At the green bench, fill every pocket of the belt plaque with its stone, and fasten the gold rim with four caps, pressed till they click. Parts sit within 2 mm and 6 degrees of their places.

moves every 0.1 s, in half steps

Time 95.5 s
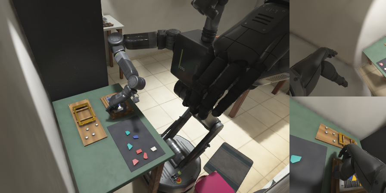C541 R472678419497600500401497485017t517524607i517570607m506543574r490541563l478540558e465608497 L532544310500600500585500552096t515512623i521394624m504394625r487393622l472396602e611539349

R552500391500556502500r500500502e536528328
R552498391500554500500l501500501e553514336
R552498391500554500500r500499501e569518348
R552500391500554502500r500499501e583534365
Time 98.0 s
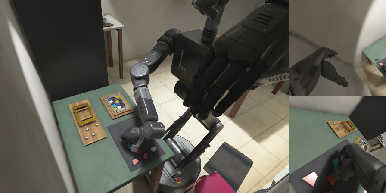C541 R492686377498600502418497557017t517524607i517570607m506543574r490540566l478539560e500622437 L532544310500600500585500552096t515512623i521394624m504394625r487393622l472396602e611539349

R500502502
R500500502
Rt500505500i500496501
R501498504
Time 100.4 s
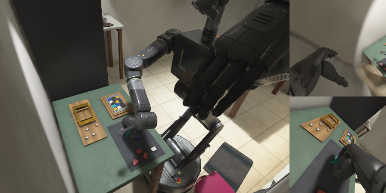C541 R489677390498600502448497585011t518528607i518565609m506544565r490542558l479541553e492613441 L532543310500600500585500552096t515512623i521394624m504394625r487393622l472396602e611539349

R482496586502572500500e455480541
R483498589502574500500e451492552
R484498587500574498500e449490560
R483500589500574498500e448478566
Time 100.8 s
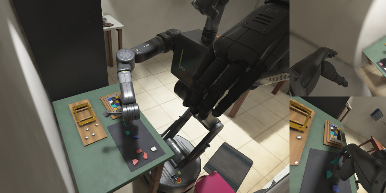C541 R486677408500600503497497600011t518528607i518565609m506544565r490542558l479541553e481610452 L532544310500600500585500552096t515512623i521394624m504394625r487393622l472396602e611539349

R482498586500572500500e449462568
R484498587500574500500e451466579
R484498587500574498500e452484589
R481498588500574498500e456496607
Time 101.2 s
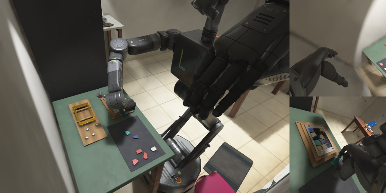C541 R482677425501600503547497588011t518528607i518565609m506544565r490542558l479541553e471604468 L532544310500600500585500552096t515512623i521394624m504394625r487393622l472396602e611539349

R484506587500572498500e464506611
R485508583500568498500e473504607
R488516569500556498500e483508590
R490516551500542500500
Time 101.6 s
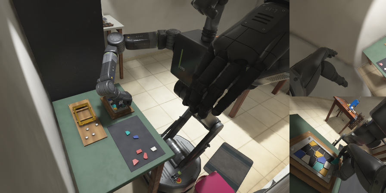C541 R479679440503600502580496560011t518528607i518565609m506544565r490542558l479541553e465605490 L532543311500600500585500552096t515512623i521394624m504394625r487393622l472396602e611539349

R496516528500524500500
R499512514
R501506504500502500500
hold
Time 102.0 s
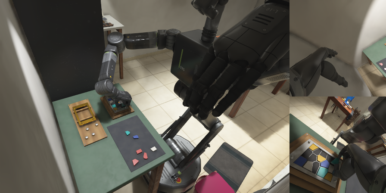C541 R478681442503600502585496553011t518528607i518565609m506544565r490542558l479541553e465606495 L532544310500600500585500552096t515512623i521394624m504394625r487393622l472396602e611539349

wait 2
R500500500
hold
R500504500
R500506502
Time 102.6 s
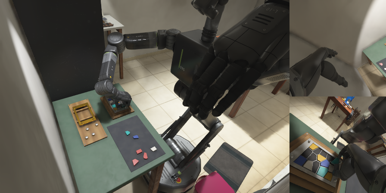C541 R478682442503600502584496553011t518528607i518565609m506544565r490542558l479541553e465607495 L532544310500600500585500552096t515512623i521394624m504394625r487393622l472396602e611539349

R500508502
R501508502
R501506502
R501504502
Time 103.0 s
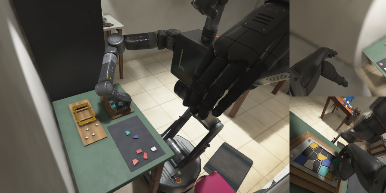C541 R478684442503600502584496554011t518528607i518565609m506544565r490542558l479541553e465608494 L532544310500600500585500552096t515512623i521394624m504394625r487393622l472396602e611539349

Rt500503499i501494497r499501499
hold
hold
Rt500502499i500497499
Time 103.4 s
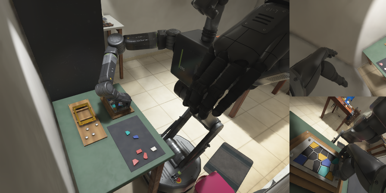C541 R478684442503600502584496554012t518528607i518565608m506544565r490542557l479541552e465608494 L532543310500600500585500552096t515512623i521394624m504394625r487393622l472396602e611539349

Rt500500499i500500501r501499500
Rt500499499i500501500
Rt500498500i500502500
Rt500498500i500503500
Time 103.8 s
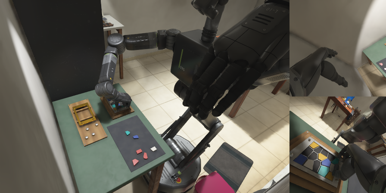C541 R478684442503600502584496554013t518527606i518565608m506544565r491541558l479541552e465608494 L532544310500600500585500552096t515512623i521394624m504394625r487393622l472396602e611539349

Rt500499500m500499504r500499502l500500502
R499496504i499501500m500500506r499499506l500499503
R500490502i499500499m500500506
R503480497m500500506l501498503
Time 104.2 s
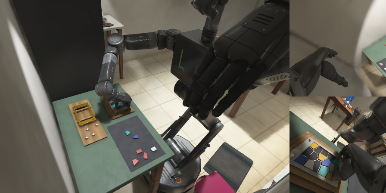C541 R478683442503600502584496553015t518526606i517567608m506544570r490540562l478540555e465607494 L532544310500600500585500552096t515512623i521394624m504394625r487393622l472396602e611539349

R508474485r500500502l501498503
R517472463500502500500t499499500i500502500r500500502
R528476433r500500502l500500502
R538484410500504500500i500501500r500500502
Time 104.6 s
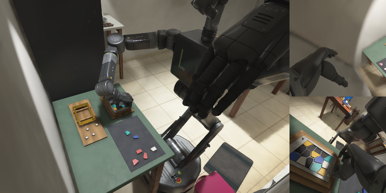C541 R481679434503600502585496553016t517525606i517569608m506543574r490540565l479538558e465606488 L532543311500600500585500552096t515512623i521394624m504394625r487393622l472396602e611539349

R543492395500504500500
R544496393500504500500l500501501
R545498389498504500500
R544502393498504500500
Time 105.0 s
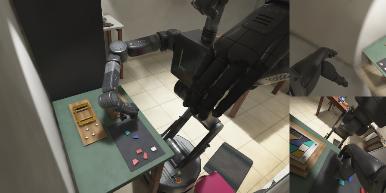C541 R490678412503600503586496550016t517525606i517569608m506543574r490540566l478539559e472609467 L532544310500600500585500552096t515512623i521394624m504394625r487393622l472396602e611539349

R543508395498504501500
R538514406498504501500e565530408
R532520425498504501500e563542426
R521522454e549540450
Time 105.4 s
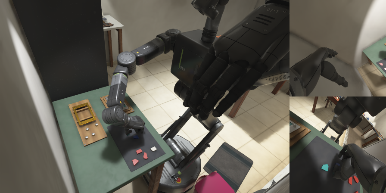C541 R498681392503600502588496548016t517525606i517569608m506543574r490540566l478539559e484615449 L533544310500600500585500552096t515512623i521394624m504394625r487393622l472396602e611539349

R509520480
R501512496
hold
R501500502500500500500
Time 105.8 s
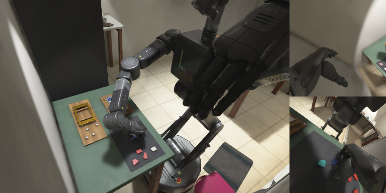C541 R499684389503600502588497547016t517525606i517569608m506543574r490540566l478539559e488618446 L532543310500600500585500552096t515512623i521394624m504394625r487393622l472396602e611539350

hold
R501498502
hold
R499504504
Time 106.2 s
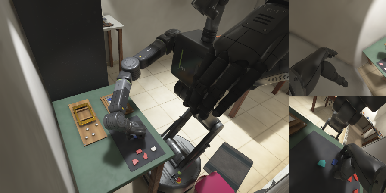C541 R499684389503600502588496547016t517525606i517569608m506543574r490540566l478539559e488618446 L533544310500600500585500552096t515512623i521394624m504394625r487393622l472396602e611539349

R501512504
R501514502
R501512502
R501506502
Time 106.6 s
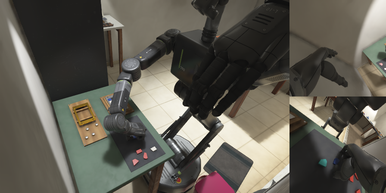C541 R499687389503600502588496547016t517525606i517569608m506543574r490540566l478539559e489619445 L532544310500600500585500552096t515512623i521394624m504394625r487393622l472396602e611539349

hold
R500500502500502500500
Rt500503500i500497500
R501498504t501505500i501495500
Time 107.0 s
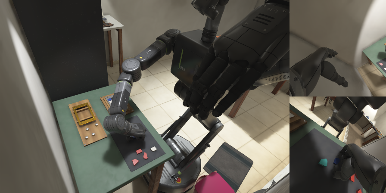C541 R499687389503600502588496547016t517525606i517568608m506543574r490540566l478539559e490620445 L532544310500600500585500552096t515512623i521394624m504394625r487393622l472396602e611539349

hold
Ri501495500
Rt500502500i500495500
Rt500499499i500498499
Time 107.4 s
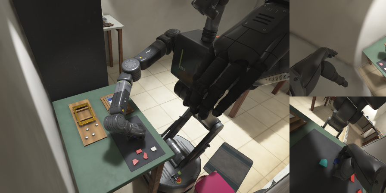C541 R499687389503600502588496547010t518528607i518564609m506543574r490540566l478539559e489620445 L533543310500600500585500552096t515512623i521394624m504394625r487393622l472396602e611539349

Rt500501498i500496497m500500497r500500497l500500498
Rt500502498l501500497
Rt500505499i501496499m500500497r500500497
R501498502m500500497r500500497l501501497
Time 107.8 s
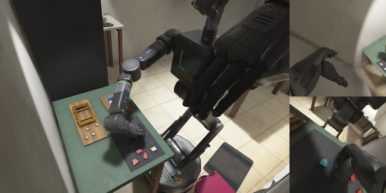C541 R499687389503600502588496547010t518528606i518564608m506543571r490540563l479539557e489620445 L532544310500600500585500552096t515512623i521394624m504394625r487393622l472396602e611539349

Rm500500497r500500497
Rm500500497l500500498
Rm500500497r500500497l500500498
hold
R501494502t500503498m500501497r500501498l500501498
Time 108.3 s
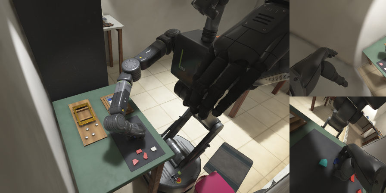C541 R499687389503600502588496547010t518529607i518564608m506544567r490540559l479540554e489620445 L532543310500600500585500552096t515512623i521394624m504394625r487393622l472396602e611539349

R501484502
R499470506500496500500
R495458511500488500500r500501499
R490454524500472500500
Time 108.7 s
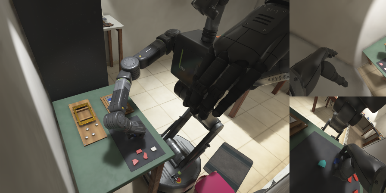C541 R499682390503600502587496550010t518529607i518564609m506544564r490541558l478541552e488617446 L532544310500600500585500552096t515512623i521394624m504394625r487393622l472396602e611539349

R485462540500454500500
R480476551500438500500
R477488556500428500500
R476494560500424500500
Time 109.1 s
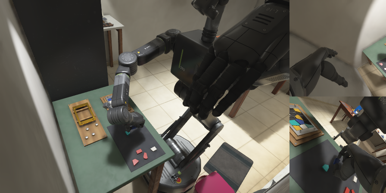C541 R495677399502600503560497580010t518529607i518564609m506544564r490541558l478541552e484612449 L532543310500600500585500552096t515512623i521394624m504394625r487393622l472396602e611539349

R475498562500424500500
R475498562500424500500e476456523
R476498560500424500500e479434520
R476496560502424500500e480436522
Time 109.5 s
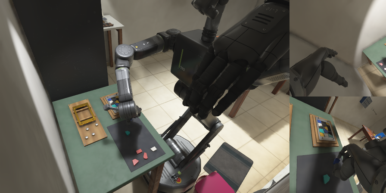C541 R489677411500600503509497600010t518529607i518564609m506544564r490541558l478541552e479603454 L532543310500600500585500552096t515512623i521394624m504394625r487393622l472396602e611539349

R475498564502424500500
R475498562500426500500i500494497r499501499
R473498561500424500500
R473498561500424500500
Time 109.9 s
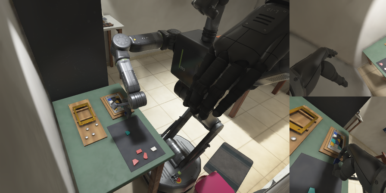C541 R484677423498600503456497590010t518529607i517564609m506544564r490542557l478541552e473595463 L532543310500600500585500552096t515512623i521394624m504394625r487393622l472396602e611539349

R476498560500424500500
R475498562502424500500
R475498562502424500500e475472578
R475498562500424500500
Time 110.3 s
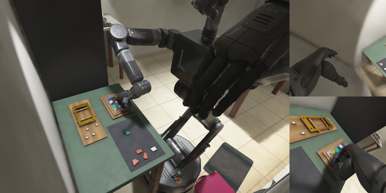C541 R478677435497600502416497554010t518529607i517564609m506544564r490542557l478541552e468588477 L533544310500600500585500552096t515512623i521394624m504394625r487393622l472396602e611539349

R475498562500424500500e479484606
R475498562500424500500e481504635
R475498562500424500500e491526662
R476502560498424500500e509534681
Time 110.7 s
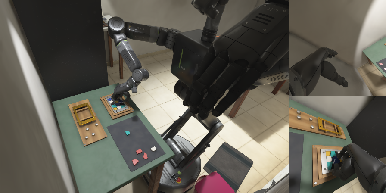C541 R473677448497600501400497502010t518529607i517564609m506544564r490542557l478541552e465588504 L532543310500600500585500552096t515512623i521394624m504394625r487393622l472396602e611539349

R474506560498424500500e533540691
R475508552500434502500e548538670
R482516543500448502500e551536631
R488516526500466502500e538526583
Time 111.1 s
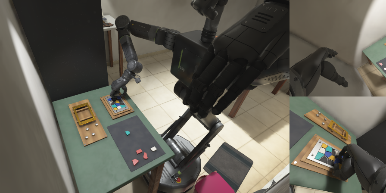C541 R469679458498600499410497456010t518529607i517564609m506544564r490542557l478541552e473596538 L532543311500600500585500552096t515512623i521394624m504394625r487393622l472396602e611540349

R493516513500482502500e521520542
R497510503
hold
R500498500
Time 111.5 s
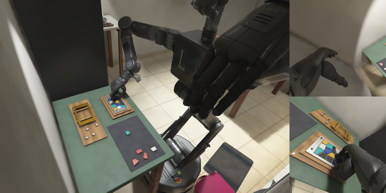C541 R468681460497600499414497449010t518529607i517564609m506544564r490542557l478541552e476599543 L533543310500600500585500552096t515512623i521394624m504394625r487393622l472396602e611540349

Rt498503498i501494497
hold
hold
hold
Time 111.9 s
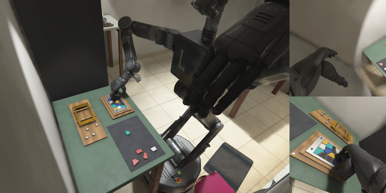C541 R468681460497600499414497449010t517529607i517564609m506544564r490542557l478541552e476599543 L533543311500600500585500552096t515512623i521394624m504394625r487393622l472396602e611540349

R500500498
hold
R499500498
hold
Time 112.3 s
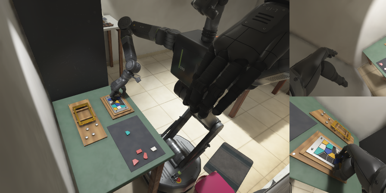C541 R468682460497600499414497449010t517529607i517564609m506544564r490542557l478541552e475599543 L533543311500600500585500552096t515512623i521394624m504394625r487393622l472396602e611540349

hold
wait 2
R502500500e503508507
R502504500e504514509
R500508500e503514507
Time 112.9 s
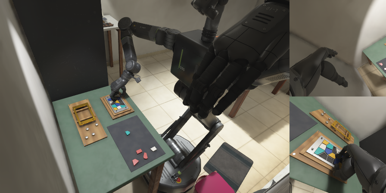C541 R468682460497600499414497449010t517529607i517564609m506544564r490542557l478541552e476600543 L533543311500600500585500552096t515512623i521394624m504394625r487393622l472396602e611539349

R498508500e501514502
R500508500e501512504
R502506500e503512507 L500498500
R502504500e503510505
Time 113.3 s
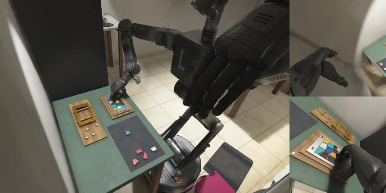C541 R468684459497600499414497449010t517529607i517564609m506544564r490542557l478541552e476603544 L533543311500600500585500552096t515512623i521394624m504394625r487393622l472396602e611539349

hold
hold
hold
hold
